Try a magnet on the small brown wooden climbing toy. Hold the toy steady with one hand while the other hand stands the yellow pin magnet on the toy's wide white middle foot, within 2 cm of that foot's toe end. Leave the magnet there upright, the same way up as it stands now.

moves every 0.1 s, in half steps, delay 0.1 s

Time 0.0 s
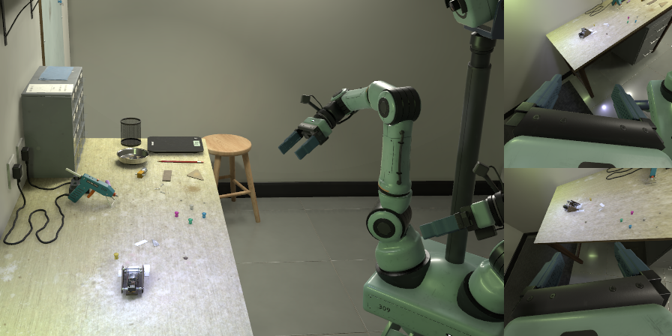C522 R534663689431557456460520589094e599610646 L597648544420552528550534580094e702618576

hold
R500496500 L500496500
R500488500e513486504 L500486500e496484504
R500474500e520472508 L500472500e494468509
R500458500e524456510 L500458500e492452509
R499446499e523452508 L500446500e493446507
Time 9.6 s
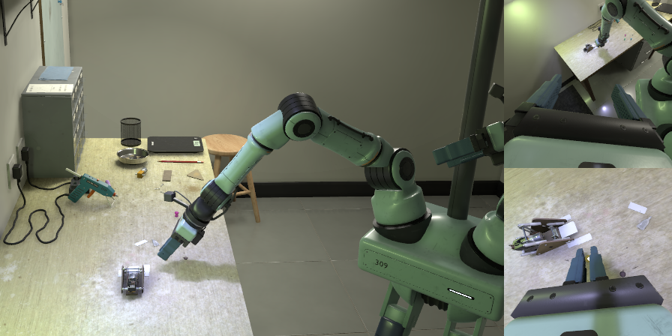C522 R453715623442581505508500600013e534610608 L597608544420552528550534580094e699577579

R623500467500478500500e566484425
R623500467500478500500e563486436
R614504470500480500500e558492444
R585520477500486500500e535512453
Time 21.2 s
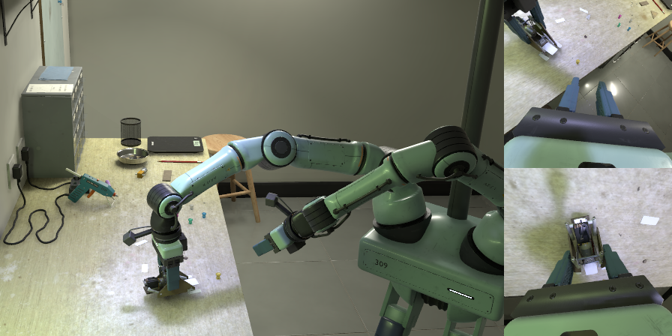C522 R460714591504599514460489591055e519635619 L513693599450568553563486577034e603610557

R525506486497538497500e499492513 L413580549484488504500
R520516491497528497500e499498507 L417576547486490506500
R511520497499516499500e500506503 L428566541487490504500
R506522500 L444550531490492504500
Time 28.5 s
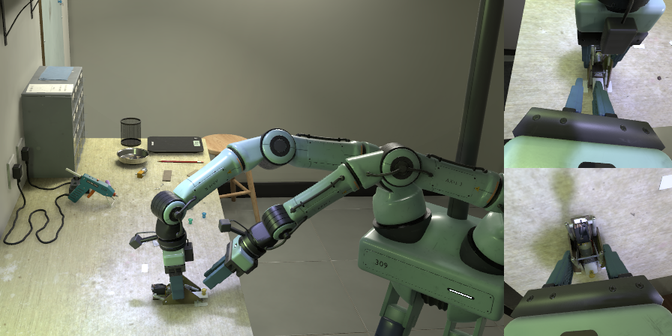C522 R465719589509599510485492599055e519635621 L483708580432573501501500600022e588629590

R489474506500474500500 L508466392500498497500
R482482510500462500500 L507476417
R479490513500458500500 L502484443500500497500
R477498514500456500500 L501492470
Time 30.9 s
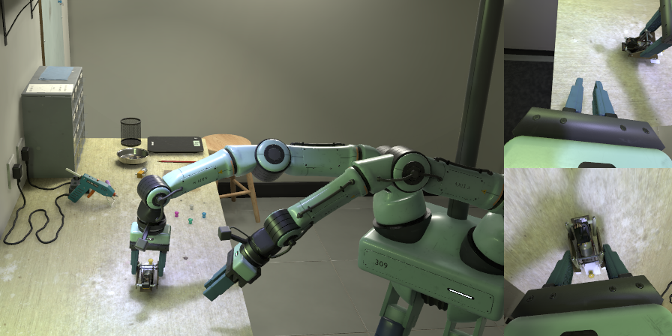C522 R444714600491599509401492489055e517644623 L484702560433575501501500600022e589627577

R482508507500460500500
R486514506500470500500
R492522506500482500500
R496522501
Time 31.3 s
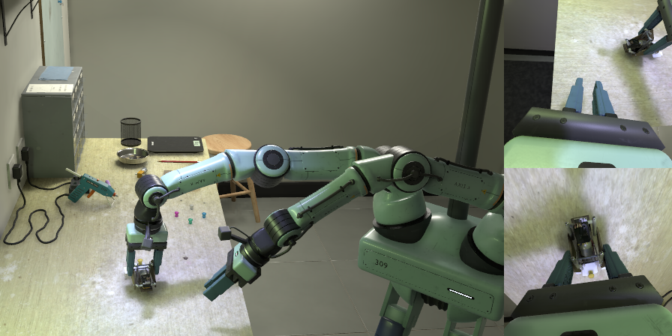C522 R441716602489599507406492467055e517647623 L484702560433575501501500600022e589627577

R500522500
hold
hold
R500502500
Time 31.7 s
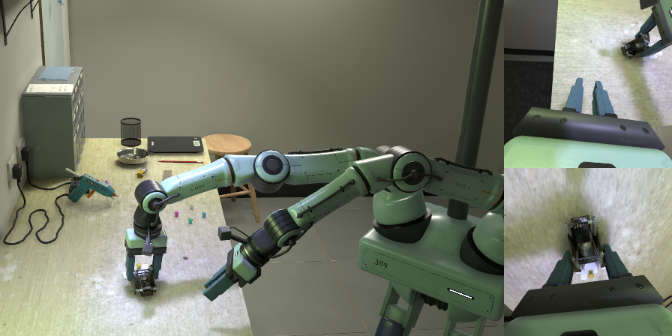C522 R441719602489599507407492465055e517651622 L484702560433575501501500600022e589627577

hold
hold
hold
R500502500500500500523
hold
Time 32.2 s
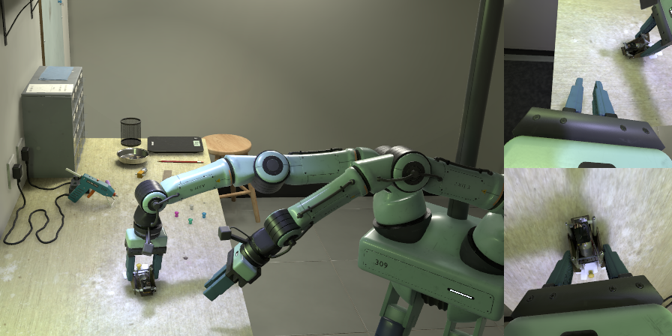C522 R441719602489599507406492465055e517651622 L484702560433575501501500600022e589627577

hold
R500500500
R500498500
R501488499
R501476499
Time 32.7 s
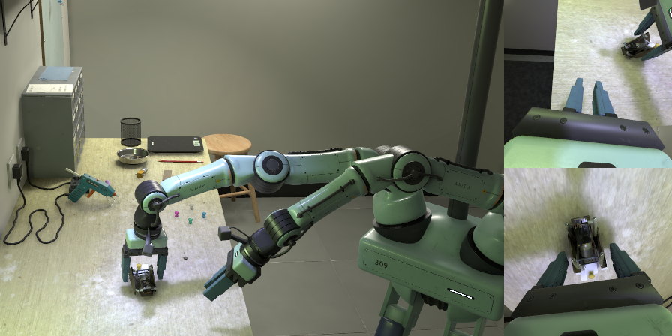C522 R441719602489599507406492465078e517651622 L484702560433575501501500600022e589627577

R504452496
R507432496
R510412493
R511404494
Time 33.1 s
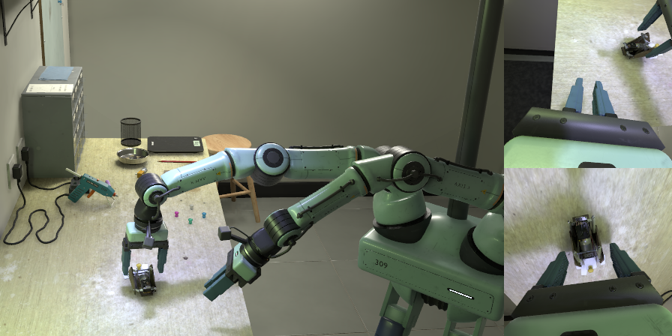C522 R441713601489599507406492465078e517645624 L484702560433575501501500600022e589627577

R511404494
R508412494
R507430496
R503452497
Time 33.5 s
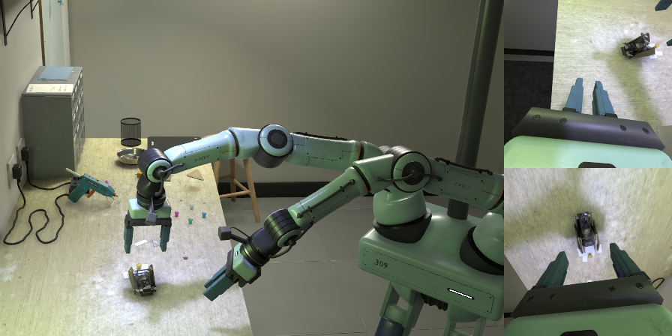C522 R443696600489599507406492466078e518634626 L484702560433575501501500600022e589627577

R501474499
hold
hold
hold
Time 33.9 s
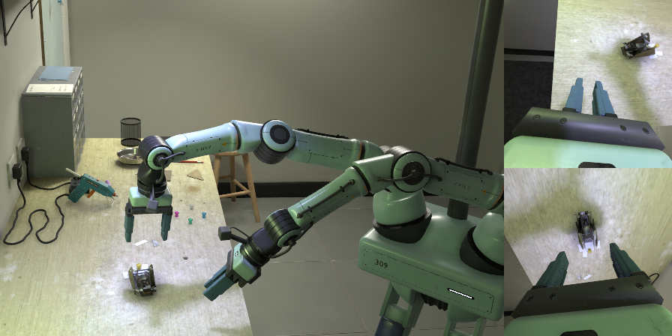C522 R443690600489599507407492465078e519632625 L484702560433575501501500600022e589627577

hold
hold
hold
hold
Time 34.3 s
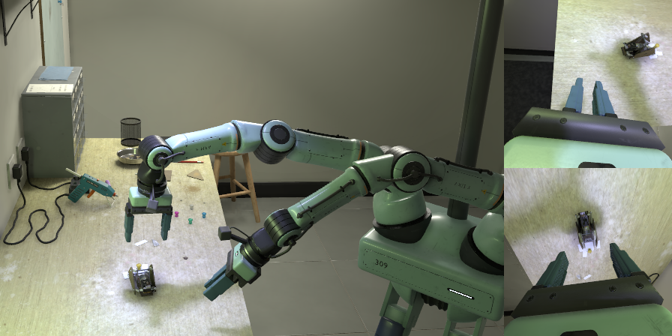C522 R443690600489599507407492465078e519632625 L484702560433575501501500600022e589627577

hold
hold
hold
hold
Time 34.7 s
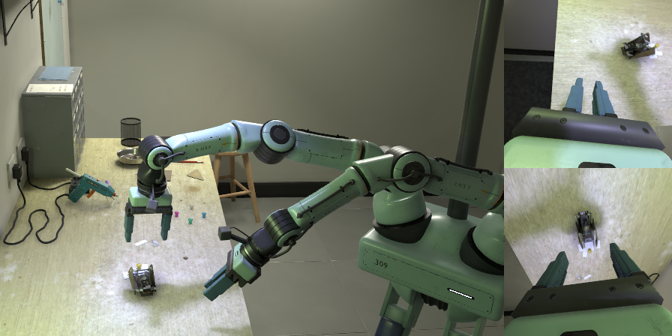C522 R443690600489599507406492465078e519632625 L484702560433575501501500600022e589627577

done
